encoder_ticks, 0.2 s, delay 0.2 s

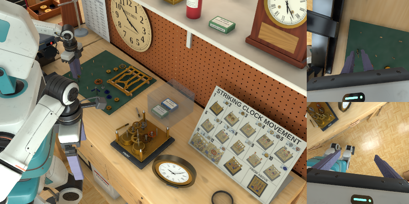R joints 158 55 -113 109 -43 110 -125, 301 -265 412, 0 0 -100, 0 -100 0, 128. L joints 73 124 -92 122 -90 71 -31, 180 540 64, 0 0 -100, 48 88 0, 25. Torso joints 351. Base. Camera 465 -866 1199, 6 71 -70, 100 -10 -1
3846,2669,759,3286,1557,3300,623,128,2877,3462,996,3434,1020,2855,1692,25,351,0,0,2048

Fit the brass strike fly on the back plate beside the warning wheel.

3846,2669,759,3286,1557,3300,623,128,2876,3462,996,3436,1017,2854,1695,0,351,0,0,2048
